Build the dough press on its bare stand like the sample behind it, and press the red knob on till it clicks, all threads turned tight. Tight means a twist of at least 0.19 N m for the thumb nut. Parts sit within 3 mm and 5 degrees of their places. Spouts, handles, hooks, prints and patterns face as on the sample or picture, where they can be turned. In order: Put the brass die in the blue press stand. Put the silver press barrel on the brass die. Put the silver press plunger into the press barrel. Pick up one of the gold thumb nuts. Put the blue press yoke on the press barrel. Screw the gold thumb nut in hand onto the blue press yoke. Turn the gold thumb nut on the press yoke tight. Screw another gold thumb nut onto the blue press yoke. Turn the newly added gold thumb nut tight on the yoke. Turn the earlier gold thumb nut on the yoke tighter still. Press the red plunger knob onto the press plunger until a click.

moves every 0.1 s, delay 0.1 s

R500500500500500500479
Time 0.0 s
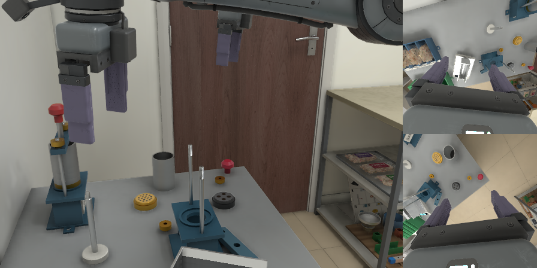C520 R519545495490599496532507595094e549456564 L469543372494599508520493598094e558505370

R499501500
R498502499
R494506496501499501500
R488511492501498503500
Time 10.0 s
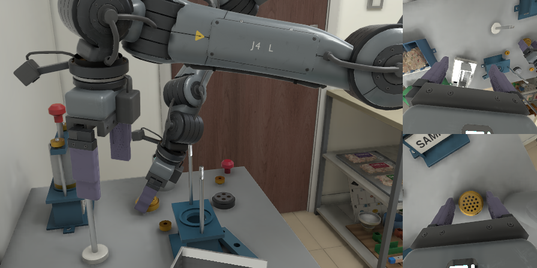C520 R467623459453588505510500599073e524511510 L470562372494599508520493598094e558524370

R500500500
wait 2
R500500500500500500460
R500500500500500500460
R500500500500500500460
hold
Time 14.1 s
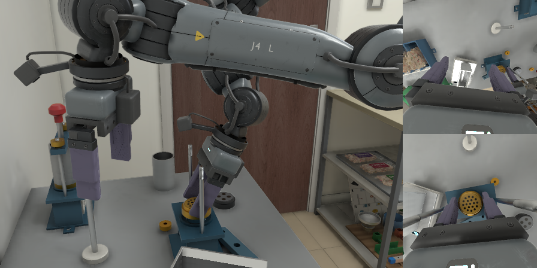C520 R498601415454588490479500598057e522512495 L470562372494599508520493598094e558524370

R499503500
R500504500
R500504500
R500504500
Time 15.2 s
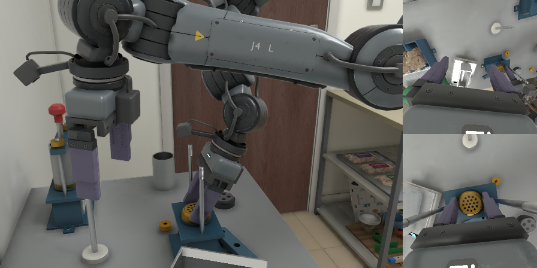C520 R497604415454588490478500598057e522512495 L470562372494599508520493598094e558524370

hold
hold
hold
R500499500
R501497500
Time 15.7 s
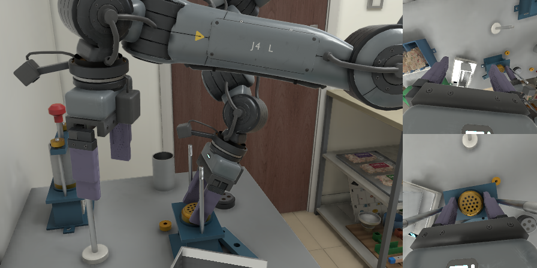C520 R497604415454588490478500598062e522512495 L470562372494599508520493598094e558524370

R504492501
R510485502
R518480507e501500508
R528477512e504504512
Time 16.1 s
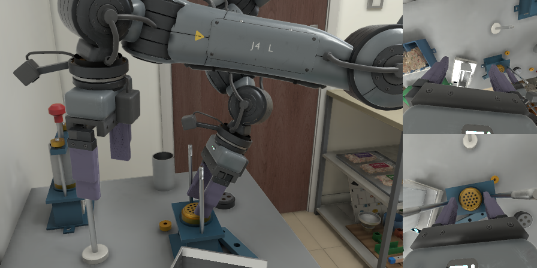C520 R501599416454588489478500598062e522512496 L469562372494599508520493598094e558524370

R527480524500501500500e507506521
R518487540500503499500e507501534
R506494551501503499500
R495498554501503499500
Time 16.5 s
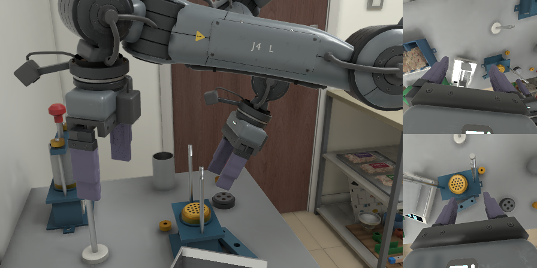C520 R510591429455589490481501598062e525513507 L470562372494599508520493598094e558524370

R485501550501503499500
R476504546500503499500
R469505543500503499500
R466506541500503499500
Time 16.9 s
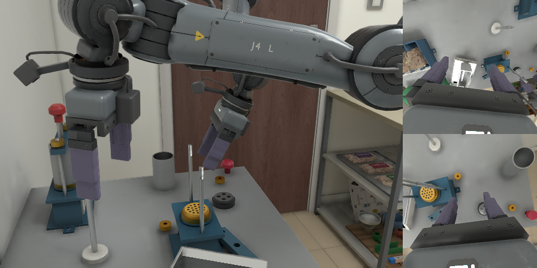C520 R503592451455589493485500599062e527505528 L470562372494599508520493598094e558524370

R465506540500503499500
R465506540500503499500
R466505539500503499500
R468505537500503499500
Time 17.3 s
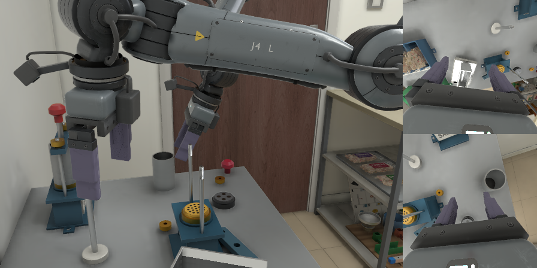C520 R487595469457590496490500600062e530497540 L470562372494599508520493598094e558524370

R473504532
R479503525500501500500
R486502516500501500500e499494502
R492501508e498495500
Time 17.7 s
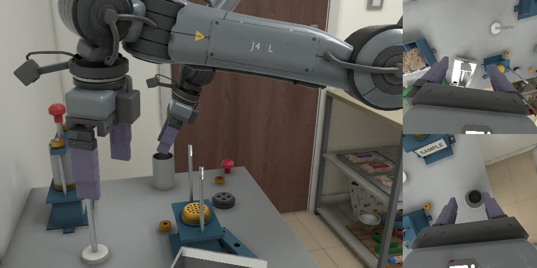C520 R476596482457590497493500600062e533494545 L470562372494599508520493598094e558524370

R496501503500501500500e500499500
R500501502
hold
hold
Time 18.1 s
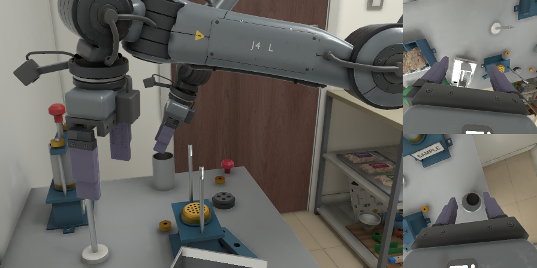C520 R475597484458591497494500600062e533492545 L470562372494599508520493598094e558524370

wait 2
R500502500500500500512
R500506500
R500512499
R500517499
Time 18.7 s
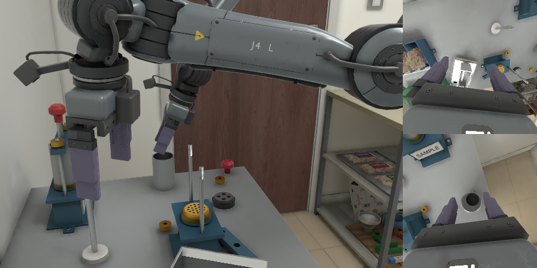C520 R475598484458590497494500600062e533493544 L469562372494599508520493598094e558524370

R500520499
R501520500
R501513500
R500507500
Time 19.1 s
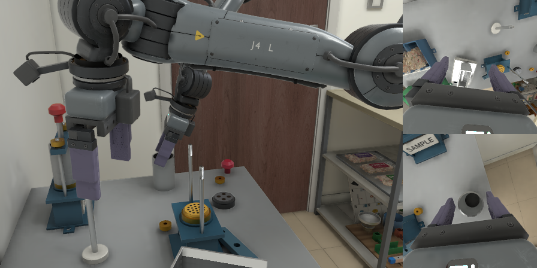C520 R475606484458591497494500600074e532497541 L470562372494599508520493598094e558524370

R500503501
hold
hold
hold
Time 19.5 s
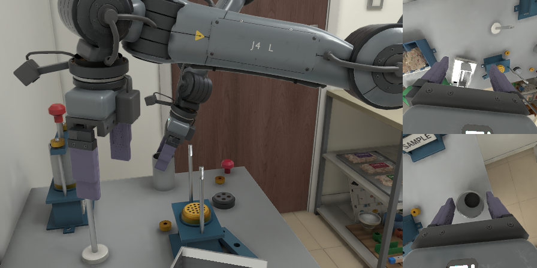C520 R475608484458590497494500600074e532498541 L469562372494599508520493598094e558524370

R500500500500500500460
R500500500500500500460
R500500500500500500460
R500500500500500500460
R500500500500500500460
R500500500500500500490
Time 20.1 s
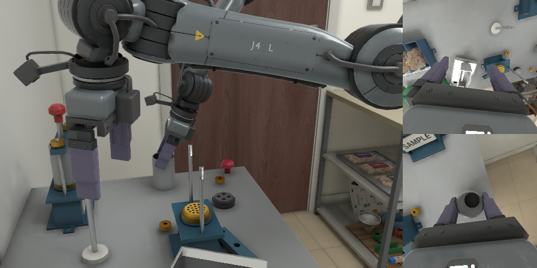C520 R475608484458591497494500600056e532498541 L469562372494599508520493598094e558524370

R500499500500500500490
R500497500500500500490
R500491499
R501482497
R508478490500499500500
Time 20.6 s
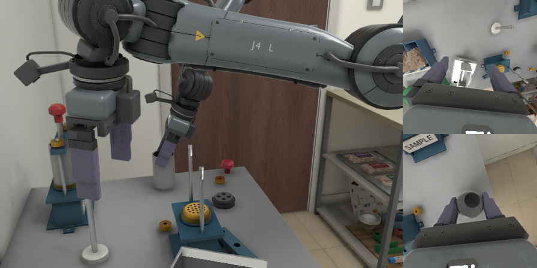C520 R475605484458590497494500600056e532497541 L470562372494599508520493598094e558524370

R518477479500498500500
R525479470500498500500
R529482465500498500500
R532484463500497500500e490503485
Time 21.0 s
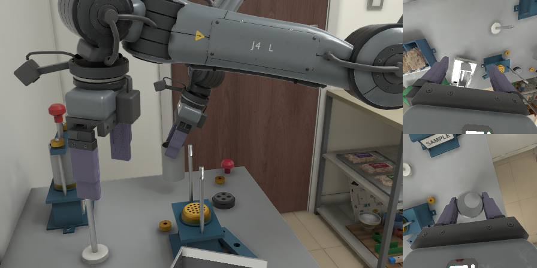C520 R486595471458590496491500600056e531496541 L470562372494599508520493598094e558524370

R533484461500497500500e488506481
R532484462500497499500
R532484462500497499500
R530484462500498500500
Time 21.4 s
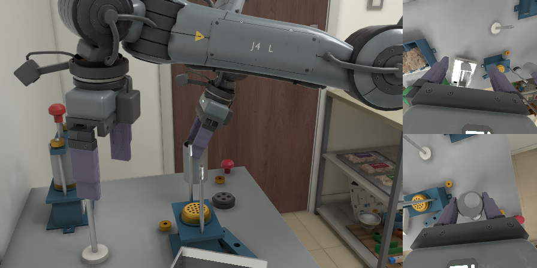C520 R498589456458591494486500599056e528498535 L470562372494599508520493598094e558524370

R529484460500498500500
R524484457500497500500e483507449
R515484453500497500500e475490440
R505485451500497500500e474477436
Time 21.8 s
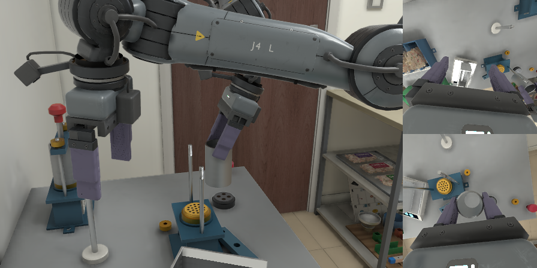C520 R510581435458590492482501598056e518501510 L470562372494599508520493598094e558524370

R498486451e478469438
R488492459501498500500e484468451
R474501472e490473472
R471507485e495486490
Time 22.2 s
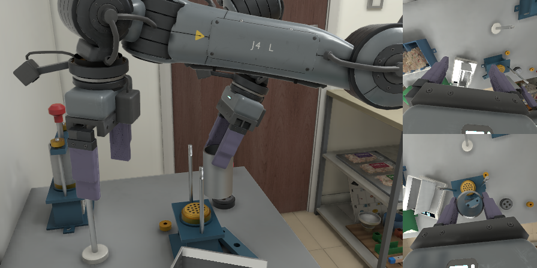C520 R505578417458590492479499598056e511489488 L470562372494599508520493598094e558524370

R477510493
R487510496
R494506498
R497503500
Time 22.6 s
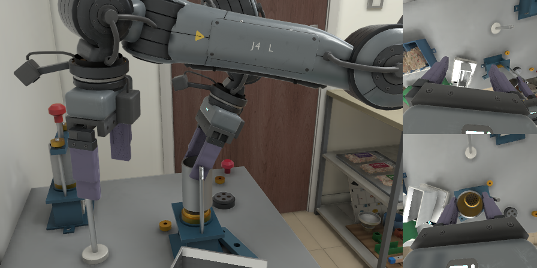C520 R498581415458591491479500598056e511489488 L470562372494599508520493598094e558524370

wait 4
R500499500
hold
hold
R500500500
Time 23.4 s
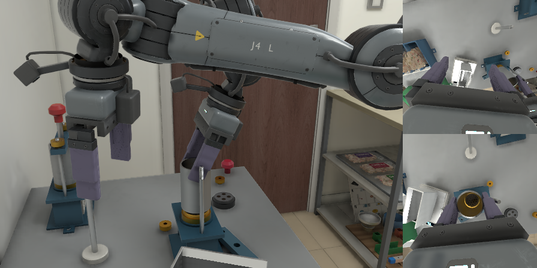C520 R497582415458590491479500598056e511489488 L470562372494599508520493598094e558524370

R500501500
R500502500
R500503500499500500500
R500504500
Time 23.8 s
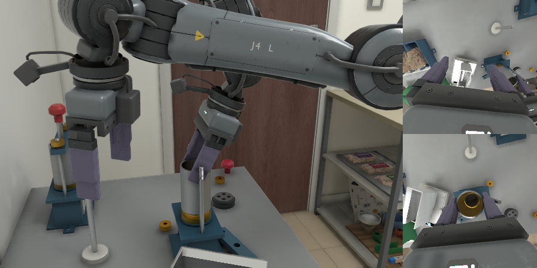C520 R497583415458590491479500598056e511489488 L470562372494599508520493598094e558524370

R500505500
R500504500
R500503499
R500502500
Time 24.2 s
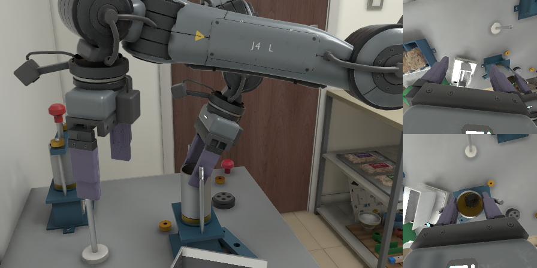C520 R497585415458590490479501598056e511490488 L470562372494599508520493598094e558524370

R500501500
hold
hold
R500501500500500500510
R500501500500500500505
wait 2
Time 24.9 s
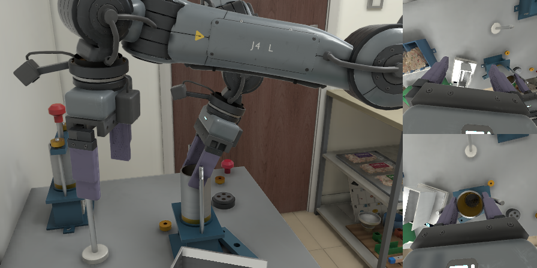C520 R497586415458590491479500598065e511491488 L469562372494599508520493598094e558524370

R500500500
R500498500
R500492500
R500484500
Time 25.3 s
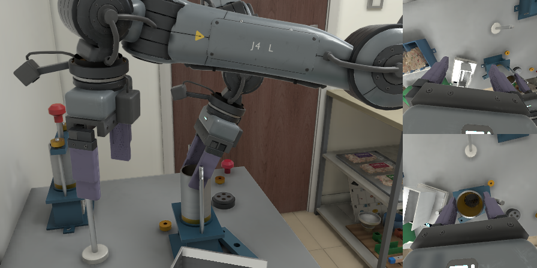C520 R497585415458590491479500598061e511490488 L470562372494599508520493598094e558524370

R497475500500499500500
R492467499
R480471498500497501500
R464485496500494502500
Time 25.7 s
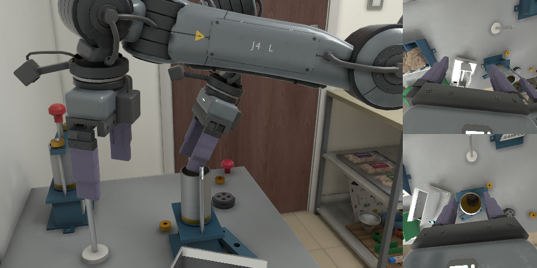C520 R495573414458590490477501597061e509483490 L470562372494599508520493598094e558524370

R453498495499492502500
R451508494499491502500
R451513495499491502500e500499499
R452515494499491502500e500500495
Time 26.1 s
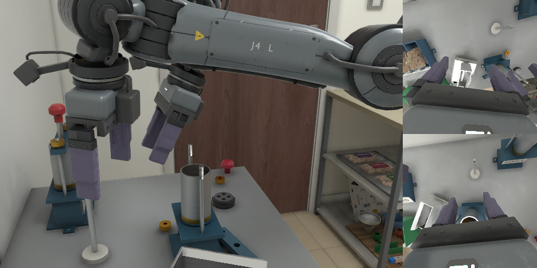C520 R477572413457589485467500594061e509482492 L469562372494599508520493598094e558524370

R454515494498492503500e501504492
R458515495499493503500
R464512496499493502500
R473509497499495501500
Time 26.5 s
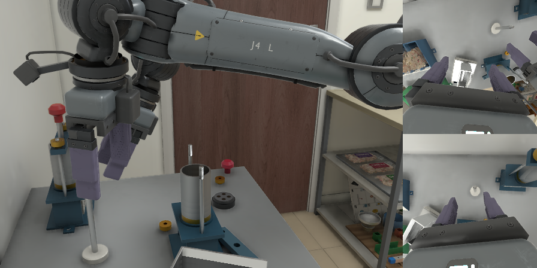C520 R455580410457587478455500589061e509484487 L470562372494599508520493598094e558524370

R482507498499497501500
R491505499500498501500
R497502500
hold
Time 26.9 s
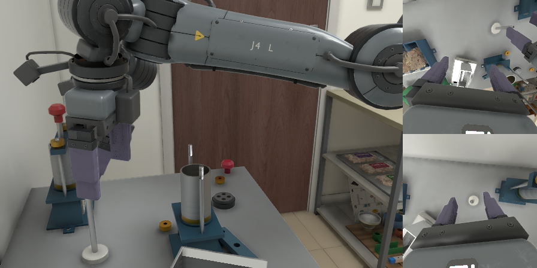C520 R448582410457587476451500587061e510485484 L470562372494599508520493598094e558524370

hold
R500500500
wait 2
R500502500500500500467
R500505500
R500511500
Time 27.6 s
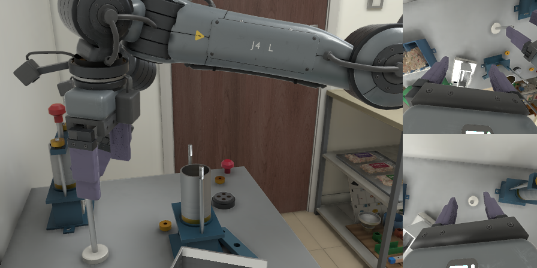C520 R448583410457587476451500587061e510486484 L469562372494599508520493598094e558524370

R500517500
R501523499
R501526499
R500524500
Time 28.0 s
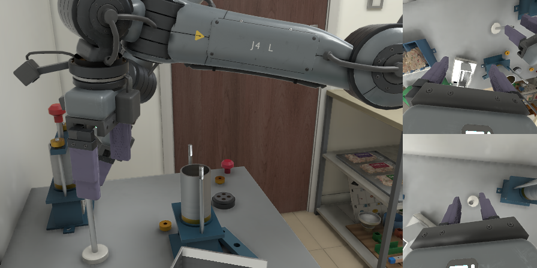C520 R448591409457587476451500587029e513492480 L469562372494599508520493598094e558524370

R500519500
R500512501
R500506500
hold
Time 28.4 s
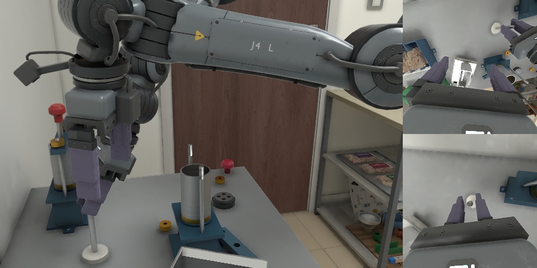C520 R448598410457587476451500587028e514496477 L470562372494599508520493598094e558524370

R500501500
hold
hold
hold
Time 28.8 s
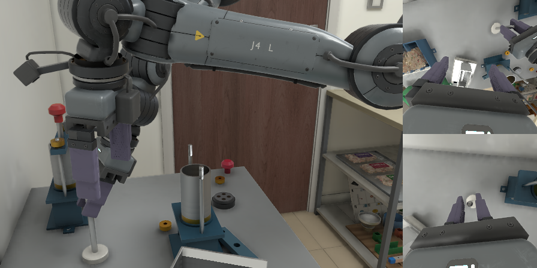C520 R448599410457587476451500587028e515496477 L470562372494599508520493598094e558524370

R499499500500500500472
hold
R500500500
hold
hold
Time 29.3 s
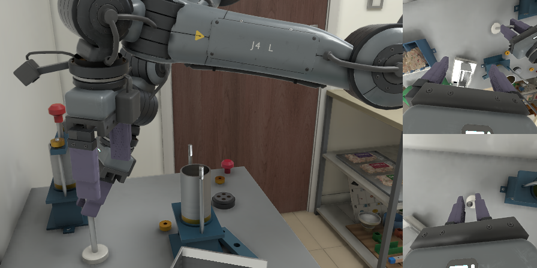C520 R448599410457587476451500587019e515496477 L469562372494599508520493598094e558524370

hold
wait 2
R500499500
R500497500
R500491500
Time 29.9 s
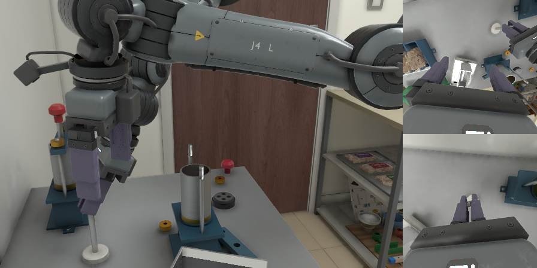C520 R448599410457587476451500587012e515496477 L470562372494599508520493598094e558524370

R501483500
R506475500
R514467501
R521462502
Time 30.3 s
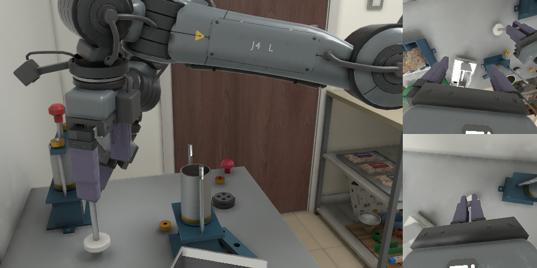C520 R451588410457587476451500587012e511489484 L470562372494599508520493598094e558524370

R526460503e491473525
R529460503
R530460503
R530459503
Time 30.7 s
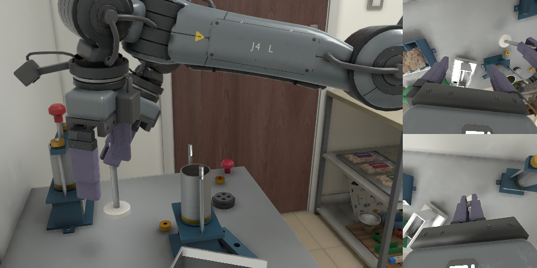C520 R462573411457587476451500587012e508480493 L470562372494599508520493598094e558524370

R530460503
R530460502
R530459502
R532463503e500479504
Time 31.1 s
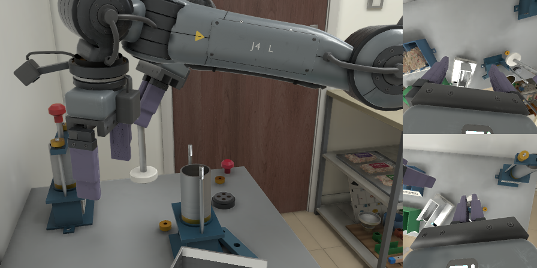C520 R476554412457587476450500587012e508471500 L470562372494599508520493598094e558524370

R537471504e501483501
R538486504e500490498
R536504503
R528515502
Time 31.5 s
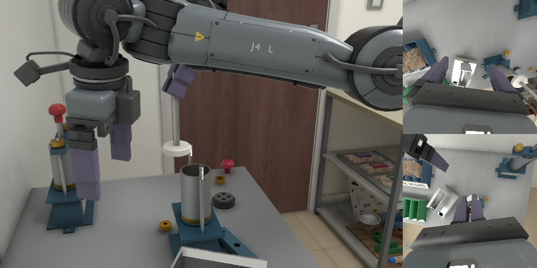C520 R493546414456587476451500587012e507465500 L470562372494599508520493598094e558525370

R516517501
R507514501
R502508500
R500503500
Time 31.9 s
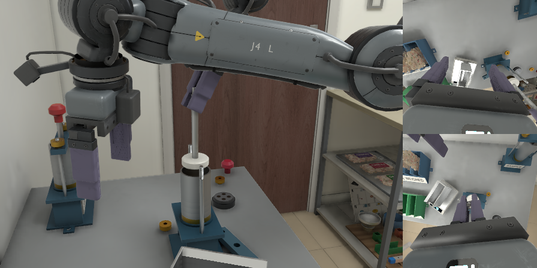C520 R498552414457587476451500587012e507469499 L470562372494599508520493598094e558525370

hold
hold
R500500500
hold
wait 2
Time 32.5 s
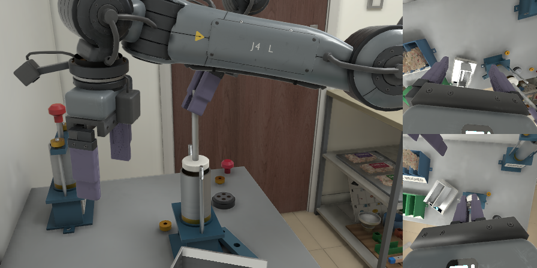C520 R498552414457587476451500587012e507469499 L470562372494599508520493598094e558525370

hold
R500500500
R500501500
R499504500500501500500
R499507500
R500511500
